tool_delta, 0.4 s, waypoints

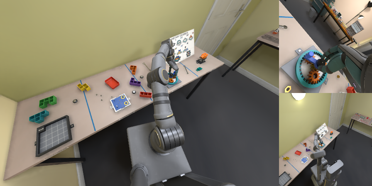R 255 517 539, 0 100 0, 59 0 -81, 22, tips 12 21 105, 21 56 106, 5 56 105. Base. Camera 586, 0 82 57, 100 0 0

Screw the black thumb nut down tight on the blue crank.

R500500497500500403511t500496500i499507500m500507500 B500500500
